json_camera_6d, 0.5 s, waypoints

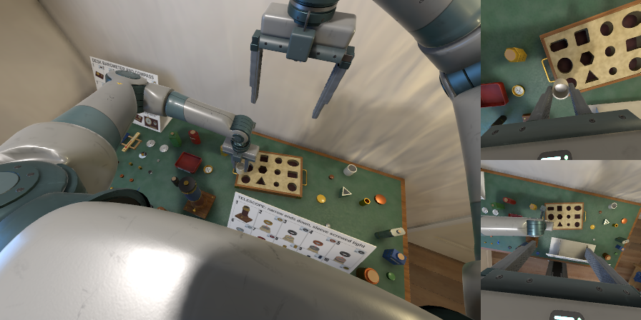R 99 -126 399, 0 50 87, 94 29 -17, 128. L 1 31 791, 0 50 87, 94 29 -17, 41. Base. Camera 812, 0 -49 -87
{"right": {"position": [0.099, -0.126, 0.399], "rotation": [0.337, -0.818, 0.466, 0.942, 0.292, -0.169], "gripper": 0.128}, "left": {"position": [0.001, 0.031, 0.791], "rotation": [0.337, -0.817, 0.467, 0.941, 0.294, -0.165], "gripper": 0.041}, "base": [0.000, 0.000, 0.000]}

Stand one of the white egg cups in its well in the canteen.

{"right": {"position": [0.099, -0.126, 0.399], "rotation": [0.337, -0.818, 0.466, 0.942, 0.292, -0.168], "gripper": 0.128}, "left": {"position": [0.027, 0.070, 0.807], "rotation": [0.338, -0.818, 0.466, 0.941, 0.292, -0.169], "gripper": 0.031}, "base": [0.000, 0.000, 0.000]}
